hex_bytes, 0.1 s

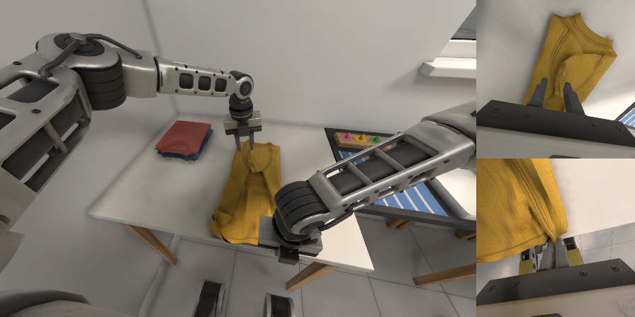R 102 424 115, 5 100 -1, 98 -5 -18, 3. L 25 360 424, 12 99 0, 99 -12 3, 32. Base. Camera 438, 0 70 71, 100 0 0

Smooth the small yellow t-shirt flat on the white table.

800800800800800800FBD7A77C179685A7E6831B58800800800
